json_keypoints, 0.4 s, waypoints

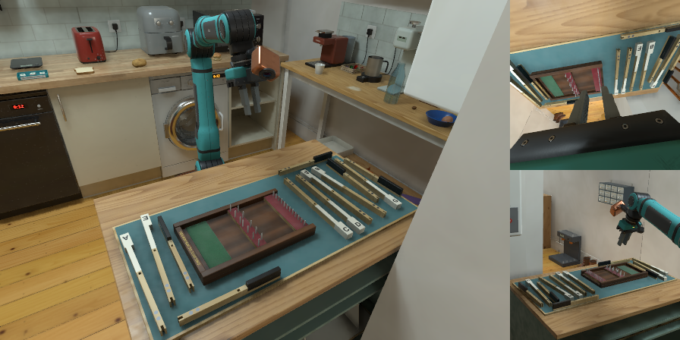R 552 15 1165, 36 10 -93, -25 97 0, 24. Camera 1342 -302 1520, -77 33 -55, 36 93 4
{"arm": {"points": [509.6, 3.2, 1276.5, 558.1, -6.8, 1165.0, 546.9, 35.9, 1165.0]}}

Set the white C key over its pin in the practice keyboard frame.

{"arm": {"points": [576.8, 92.5, 1152.7, 636.9, 81.6, 1047.1, 628.3, 124.9, 1047.0]}}
